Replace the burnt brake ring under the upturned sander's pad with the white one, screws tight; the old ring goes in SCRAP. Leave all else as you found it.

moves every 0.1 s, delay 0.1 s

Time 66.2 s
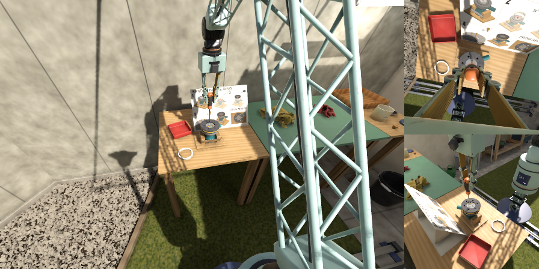C542 R511614455500600500598500519031e530474352

R501500500500541500500
R501500500500541500500
R500500501500541500500
R500499500500541500500
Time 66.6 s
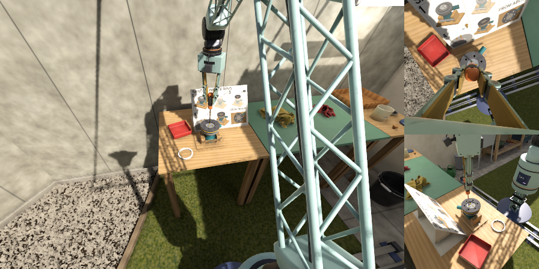C542 R511614455500600500591500459031e530474352

R501499500500541500500
R501500500500541500500
R501500500500541500500
R501500500500541500500
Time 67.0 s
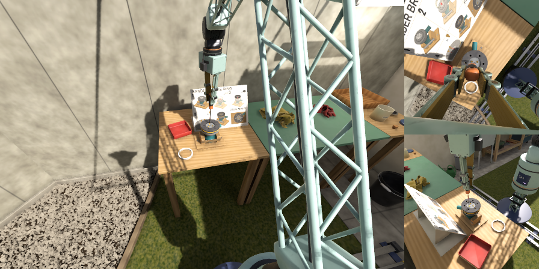C542 R512614455500600500551500414031e530474352

R501500500500541500500
R500500500500541500500
R500500499500536500500
R500499499500520500500
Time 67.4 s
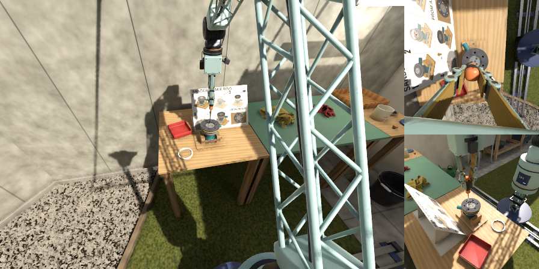C542 R512614455500600500492500400031e531475352

R500499500500506500500
hold
R500500500500500500500
R500501500
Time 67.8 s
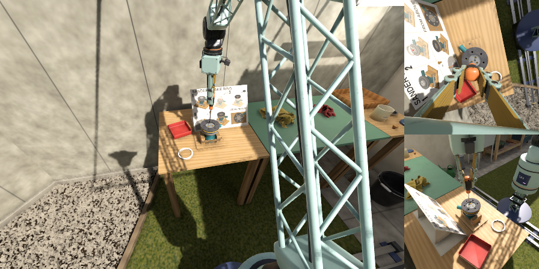C542 R512614455500600500474500403031e531474352

R500504500
R500506500500501500500
R500506500
R500504500500495500500
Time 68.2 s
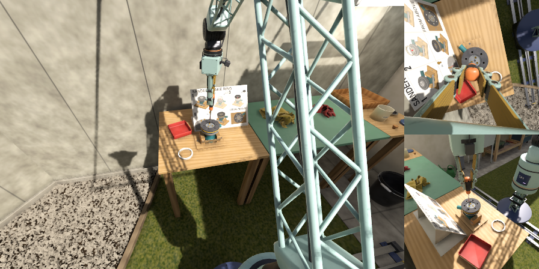C542 R512616455500600500473500404031e531475353

R499503500500479500500
R499503500500465500500
R499503500500459500500
R499503499500459500500
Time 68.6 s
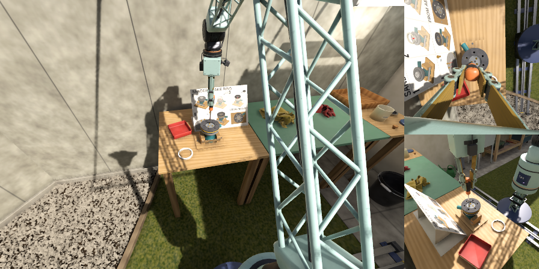C542 R512616455500600500500500400031e530475353

R499503499500459500500
R499503499500458500500
R500503499500458500500
R501503500499458501500
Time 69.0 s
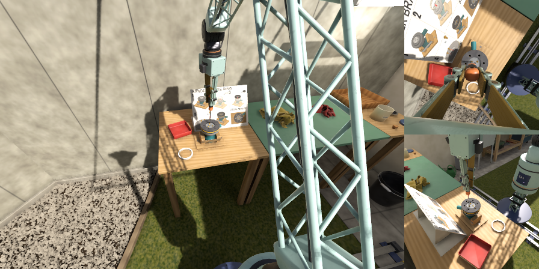C542 R511616455500600500558500418031e530475353

R500503500499458500500
R500503499500458500500
R500503499500459500500
R501503499500458500500
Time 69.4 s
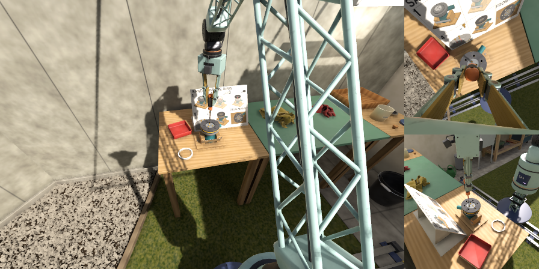C542 R511616454500600500594500467031e530475353

R500503501499458500500
R500503500500458500500
R500503500500459500500
R500503500500458500500
